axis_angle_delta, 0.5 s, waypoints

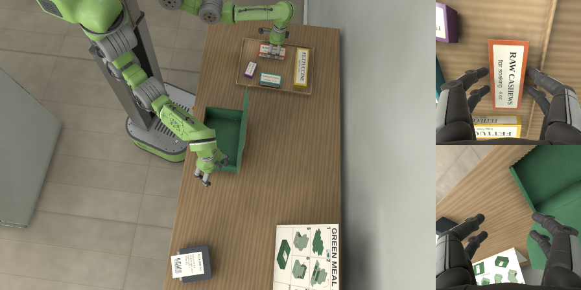R 518 -379 978, 16 -5 -99, 26 97 0, 81, tips 18 -48 146, 18 49 147, -18 48 146, -18 -48 147. L 506 332 832, 0 0 -100, -27 96 0, 69, tips 19 43 147, 18 -43 146, -18 -43 146, -18 43 146. Base. Camera 645 -649 2089, -13 31 -94, 91 42 1

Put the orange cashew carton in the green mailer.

right position: 0.2 -3.8 -0.1; gripper: 8.1; thumb: -0.1 0.0 0.0; index: 0.0 0.0 0.0; middle: 0.0 0.0 0.0; ring: 0.0 0.0 0.0
left position: 0.0 0.0 -0.6; rotation: 0.52 -0.84 -0.14 0.3; gripper: 6.1; thumb: 0.0 -0.5 -0.1; index: 0.0 0.5 0.0; middle: 0.0 0.5 0.0; ring: 0.0 -0.5 0.0
base: 0.0 0.0 0.0
